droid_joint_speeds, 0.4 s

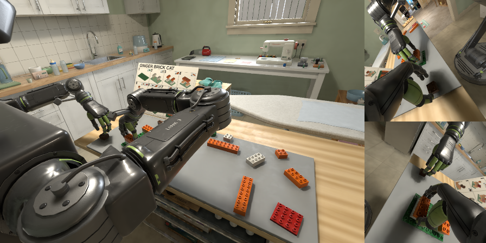R joints 94 11 -99 97 88 -45 8, 404 128 58, 0 -2 -100, 19 98 -2, 57, tips 14 11 124, 23 83 125, 6 83 124, -10 43 56, -22 42 51. L joints 44 73 -41 105 113 -78 -62, 386 300 60, 1 -3 -100, -6 100 -3, 46, tips 15 -16 124, 24 -77 125, 6 -77 125, -10 -40 66, -21 -39 59. Torso joints 372. Base. Camera 0 -407 490, 72 47 -51, 52 -86 -6

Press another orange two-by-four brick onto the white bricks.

[-0.09, 0.14, 0.01, 0.12, -0.18, 0.22, 0.04, 0.56, 0.000, 0.000, 0.000, 0.000, 0.000, 0.000, 0.000, 0.000, 0.000, 0.000, 0.000, 0.000, 0.000, 0.000, 0.000, 0.00, 0.00, 0.00, 0.00, 0.00, 0.00, 0.00, 0.53, 0.000, 0.000, 0.000, 0.000, 0.000, 0.000, 0.000, 0.000, 0.000, 0.000, 0.000, 0.000, 0.000, 0.000, 0.000, 0.000, 0.000, 0.000, 0.000]
